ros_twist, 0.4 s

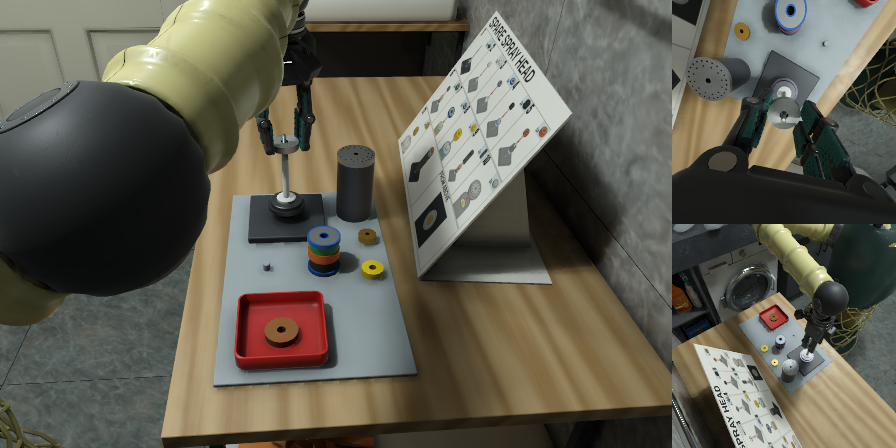R 643 242 161, 0 1 -100, -98 -19 0, 39. Camera 644 -502 540, 8 80 -59, 100 -9 2

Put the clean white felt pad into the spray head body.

twist: {linear: {x: 0.001, y: 0.000, z: -0.023}, angular: {x: 0.00, y: 0.00, z: 0.00}}
gripper: {position: 0.035}
